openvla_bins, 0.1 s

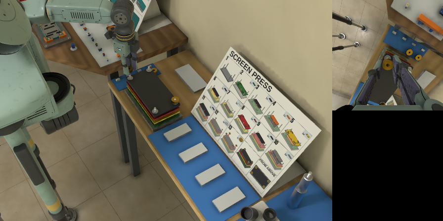R -140 -162 1387, 1 64 77, 50 -67 55, 25. Camera 1099, -1 -64 -77

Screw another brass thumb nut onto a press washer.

128 130 130 128 128 128 31
